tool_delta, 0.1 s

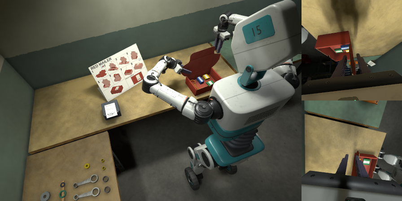R 447 880 1115, 1 100 -1, 37 -1 -93, 28. L 218 956 986, 71 65 28, -38 1 93, 40. Base. Camera 1895, -6 80 60, 100 7 0

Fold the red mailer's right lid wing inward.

R500498526501500500500 L496499515500499500500 B500500500
